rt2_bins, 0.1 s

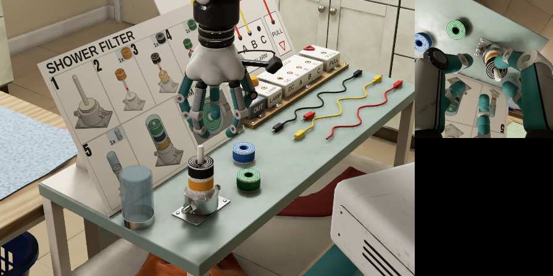R 640 142 171, 0 0 -100, 2 100 0, 59, tips 0 -38 147, 35 -11 146, 22 30 146, -22 31 147, -36 -12 146. Camera -340 563 730, 81 -33 -49, -38 -92 -1

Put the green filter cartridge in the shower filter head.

0 132 116 117 128 128 140 159 128 128 128 128 128 128 128 128 128 128 128 128 128 128 128
